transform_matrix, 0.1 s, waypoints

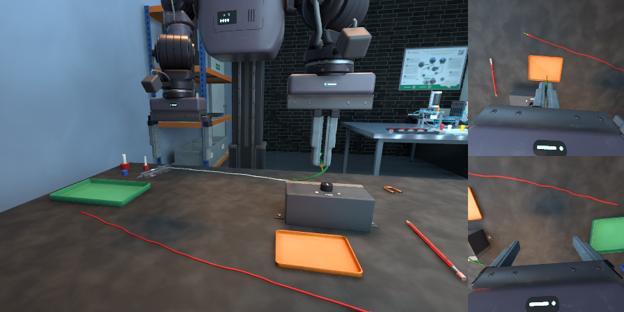R 470 -62 146, 0 0 -100, 0 -100 0, 110. L 570 218 175, 0 0 -100, 1 -100 0, 4. Base. Camera 936 159 259, -95 -20 -23, -21 98 0
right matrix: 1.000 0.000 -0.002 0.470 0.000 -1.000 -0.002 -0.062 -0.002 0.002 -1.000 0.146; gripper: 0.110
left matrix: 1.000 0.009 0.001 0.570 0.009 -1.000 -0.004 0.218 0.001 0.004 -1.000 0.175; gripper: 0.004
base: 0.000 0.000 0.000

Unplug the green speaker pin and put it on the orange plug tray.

right matrix: 1.000 0.000 -0.001 0.469 0.000 -1.000 -0.001 -0.062 -0.001 0.001 -1.000 0.146
left matrix: 0.999 0.008 0.032 0.574 0.008 -1.000 0.004 0.219 0.032 -0.004 -0.999 0.095; gripper: 0.000
